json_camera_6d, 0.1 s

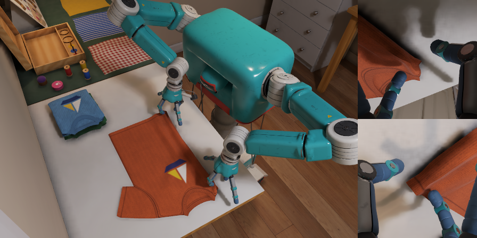R -40 -37 1278, -16 70 69, -86 24 -45, 44, tips 0 -29 123, 93 0 112, 0 28 123, -96 0 109. L 141 215 1065, -16 70 69, 87 -24 44, 44, tips 0 29 123, 96 0 108, 0 -29 123, -96 0 109. Base. Camera 982, 0 -65 -76
{"right": {"position": [-0.040, -0.037, 1.278], "rotation": [0.482, 0.670, -0.564, -0.861, 0.243, -0.447], "gripper": 0.044, "thumb": [0.000, -0.029, 0.123], "index": [0.093, 0.000, 0.112], "middle": [0.000, 0.028, 0.123], "ring": [-0.096, 0.000, 0.109]}, "left": {"position": [0.141, 0.215, 1.065], "rotation": [-0.471, -0.669, 0.575, 0.868, -0.236, 0.436], "gripper": 0.044, "thumb": [0.000, 0.029, 0.123], "index": [0.096, 0.000, 0.108], "middle": [0.000, -0.029, 0.123], "ring": [-0.096, 0.000, 0.109]}, "base": [0.000, 0.000, 0.000]}

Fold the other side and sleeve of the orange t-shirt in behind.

{"right": {"position": [-0.040, -0.046, 1.267], "rotation": [0.482, 0.671, -0.563, -0.868, 0.279, -0.411], "gripper": 0.044, "thumb": [0.000, -0.029, 0.123], "index": [0.095, 0.000, 0.109], "middle": [0.000, 0.028, 0.123], "ring": [-0.096, 0.000, 0.109]}, "left": {"position": [0.142, 0.205, 1.054], "rotation": [-0.470, -0.670, 0.574, 0.875, -0.272, 0.400], "gripper": 0.044, "thumb": [0.000, 0.029, 0.123], "index": [0.096, 0.000, 0.108], "middle": [0.000, -0.029, 0.123], "ring": [-0.096, 0.000, 0.108]}, "base": [0.000, 0.000, 0.000]}
